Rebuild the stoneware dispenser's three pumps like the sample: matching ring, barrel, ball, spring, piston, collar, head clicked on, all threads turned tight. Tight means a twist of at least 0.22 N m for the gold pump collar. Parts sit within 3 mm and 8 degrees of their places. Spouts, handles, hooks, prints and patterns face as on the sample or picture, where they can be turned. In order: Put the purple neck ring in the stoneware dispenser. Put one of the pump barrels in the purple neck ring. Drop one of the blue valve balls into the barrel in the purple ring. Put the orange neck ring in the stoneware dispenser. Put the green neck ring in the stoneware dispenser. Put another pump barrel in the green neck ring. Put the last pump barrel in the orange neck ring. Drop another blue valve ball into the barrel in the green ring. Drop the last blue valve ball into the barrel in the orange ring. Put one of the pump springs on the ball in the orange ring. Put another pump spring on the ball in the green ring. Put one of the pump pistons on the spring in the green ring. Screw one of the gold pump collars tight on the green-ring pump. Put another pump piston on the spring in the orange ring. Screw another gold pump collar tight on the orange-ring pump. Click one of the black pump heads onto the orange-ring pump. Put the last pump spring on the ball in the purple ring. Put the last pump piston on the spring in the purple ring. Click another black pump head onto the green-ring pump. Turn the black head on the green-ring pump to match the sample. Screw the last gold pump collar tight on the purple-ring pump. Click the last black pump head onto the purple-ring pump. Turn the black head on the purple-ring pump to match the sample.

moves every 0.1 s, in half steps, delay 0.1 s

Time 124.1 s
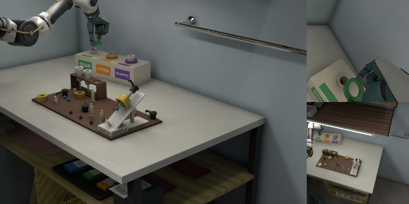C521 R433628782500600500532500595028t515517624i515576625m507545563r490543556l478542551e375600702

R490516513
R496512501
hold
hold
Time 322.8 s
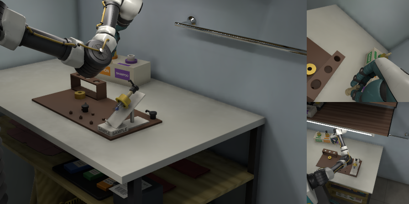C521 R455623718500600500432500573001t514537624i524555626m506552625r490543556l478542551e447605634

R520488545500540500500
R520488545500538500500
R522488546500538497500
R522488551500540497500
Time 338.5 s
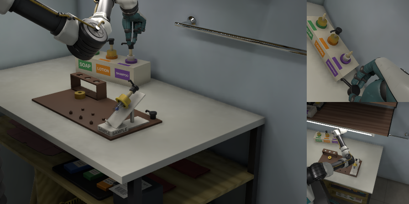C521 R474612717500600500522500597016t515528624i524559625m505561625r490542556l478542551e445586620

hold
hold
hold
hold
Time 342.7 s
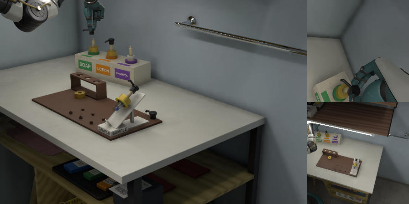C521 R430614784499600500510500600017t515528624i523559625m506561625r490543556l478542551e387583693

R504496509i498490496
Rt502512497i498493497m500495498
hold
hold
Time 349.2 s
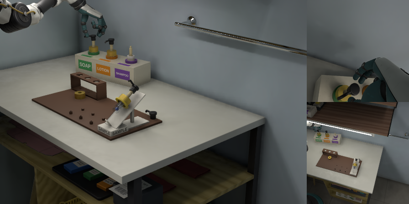C521 R431621787500600500592501539036t515521624i524573625m506573625r490540566l479539560e369588708

Rt500511501i499487500m500487500
Rt500500501i499494500m500499500
Rt501506498i499497499m500496498r500500499l500500499
Rt502516494i499495497m500494496r500500497l500500497
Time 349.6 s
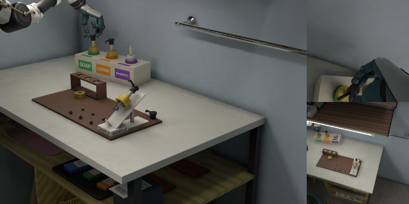C521 R431621787500600500592500539019t515528626i524562626m506562627r490540566l479539560e369588708

Rt502520493i499493497m499492496l501500497
Rt501515495i499494498m499494497r500500497
R498496497500492500500t501515496i498492498m499491497r500500497l501501497
R498498497500476500500m500491497
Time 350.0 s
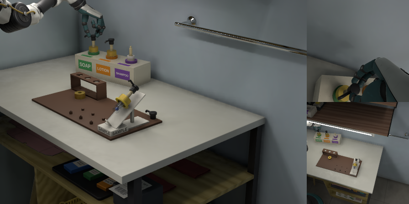C521 R431621787500600500592501539017t515530624i524562625m506562625r490540563l479539557e369588708

R496498495500458500500i499491497r500500497
R496498495500446500500m500492497r500500497l500500498
R498498497500440500500t500518495i499490497m500492497l500500498
R499498498500434500500t500520493i498490497m500491496r500501497l500500498
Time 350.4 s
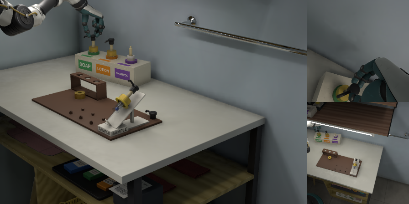C521 R431621786500600499580500560017t516529624i524562625m506561625r490540560l479540554e373590703

R498498497500432500500t500522493i498489497m500490496l500501498
R498498497501432502500
R498498497501432502500r499501499
R499498498501436502500t499521493l500501499
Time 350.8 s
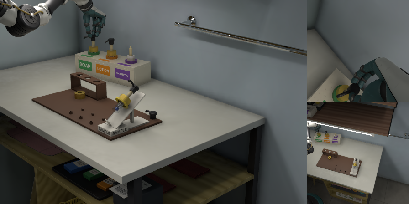C521 R431621786500600499545500589016t516530624i525562626m506561625r490541557l479541551e380588697

R499498498500442500500
R498498497500448500500i497489496r500502499
R496498498500462500500
hold
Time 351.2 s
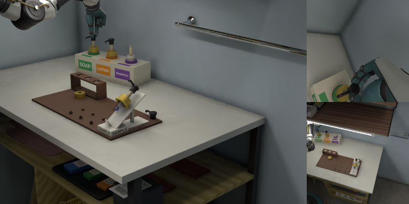C521 R431621787500600500506500600016t516530624i525562626m506561625r490542556l478542551e384581699

R498498497
hold
R498498497500500500500
R498498497
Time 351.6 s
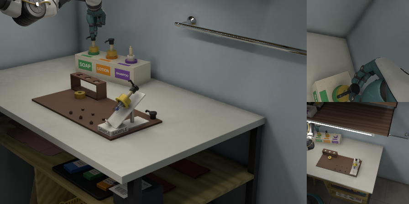C521 R431621787500600500498500600016t516530624i524562626m506561625r490543556l478542551e384579700

hold
Rt499516495i499491497m500493497
Rt500505499i500497499m500497499
R498496497t500499500i500501500m500501500
Rt500497500i499503500m500503500
Rt500495500i499505500m500505500
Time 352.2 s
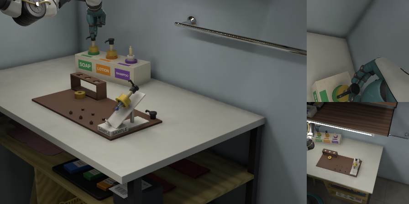C521 R431621787500600500498500600018t516529625i524562626m506562626r490543556l478542551e384579700

R498494497t499484499i500518499m500518499r500498503l500499504
R498490497t499483500i500520500m500521500r500499503l500499503
R498480497t499488500i500514500m500515500r500498506l501498506
R494474495t500495500m500505500r500499503l500499503
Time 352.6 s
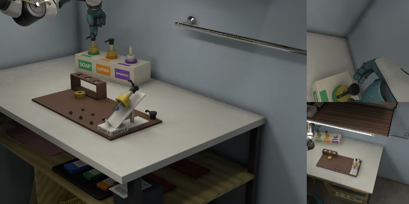C521 R431621787500600500498500600047t515516624i524578625m506578625r490542558l478541553e384579700

R484470489502502499500
R469474481500506500500r500500502l500500502
R450482470500516500500
R438488464500528500500r500500502
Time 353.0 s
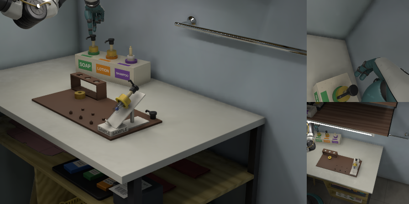C521 R429617785500600500500500600057t515511624i524583626m506583625r490541562l478540556e386582696

R433492463500536500500r500500502l501500502
R435492466500538500500r500500502
R440492470500538500500
R443494470500540503500r500499501
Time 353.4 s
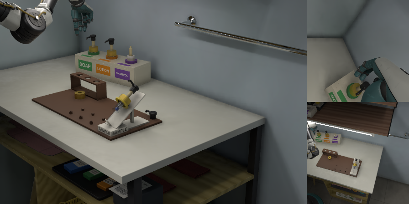C521 R418615779501600500518500598057t515511624i524583626m506583625r490541564l478539559e387591683

R446494470500540503500r500499501
R447494472498538501500
R447494472500538500500
R446492470500538500500
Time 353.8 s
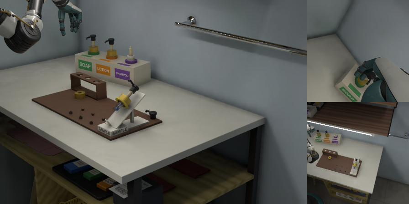C521 R406615773500600500546500589057t515511624i524583626m506583625r490540566l479539559e382598678

R445492469500540500500
R442492468497538500500
R440496470497536500500
R443498470499532498500
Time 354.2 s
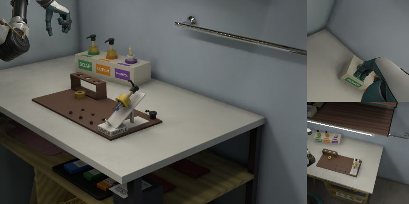C521 R396614767500600500568500573057t515511624i524583626m506583625r490540566l479539559e371606680

R459508478500524500500
R479514488498514501500
R492514496498508501500
hold
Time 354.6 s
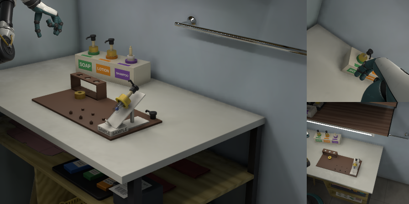C521 R388615762500600501579500561057t515511624i524583626m506583625r490540566l479539559e359612682

hold
hold
hold
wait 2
R500498500
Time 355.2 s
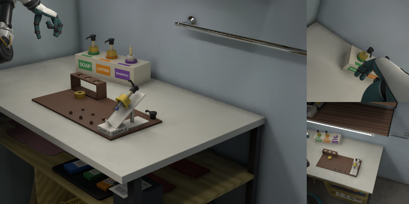C521 R388616762500600500581500559057t515511624i524583626m506583625r490540566l479539559e358612682

hold
hold
R497496500
hold
hold
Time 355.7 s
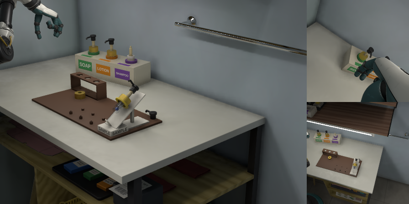C521 R388616763500600500581500559057t515511624i524583626m506583625r490540566l479539559e358612682

B500500497
B500500487
B500500472
B500500457
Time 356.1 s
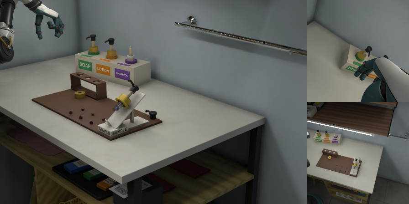C521 R390617760500600500582500557057t515511624i524583626m506583625r490540566l479539559e358612681

B500500444
B500500434
B500500428
B500500424
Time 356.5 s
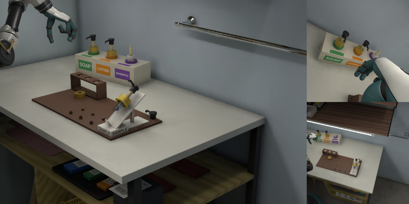C521 R407617741500600500590500543057t515511624i524583626m506583625r490540566l479539559e362612669

B500500426
B500500430
B500500439
B500500450
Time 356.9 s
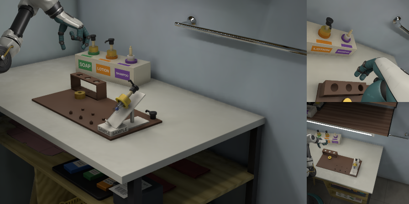C521 R422616713500600500597500523057t515511624i524583626m506583625r490540566l479539559e363612652

B500500464
B500500480
hold
hold
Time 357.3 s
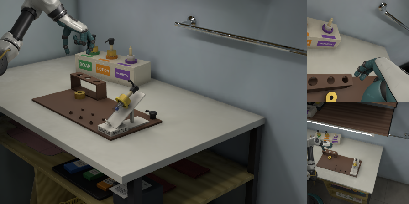C521 R427616700500600500599500514057t515511624i524583626m506583625r490540566l479539559e363612643

hold
hold
hold
R497508500500506500500
R497520500500514500500
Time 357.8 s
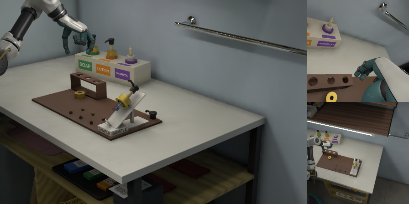C521 R427616701500600500599500515057t515511624i524583626m506583625r490540566l479539559e363612644

R496534501500524500500
R497538500499532498500
R496540501499538498500
R498538501500538500500
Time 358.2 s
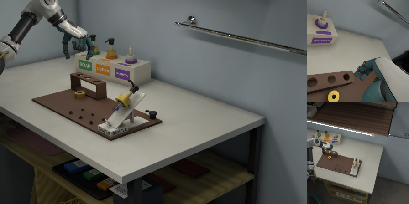C521 R427623701500600500600500500057t515511624i524583626m506583625r490540566l479539559e359614646

R498538501500538500500
R499536498500538500500
R497534500499538498500
R497532500500538497500
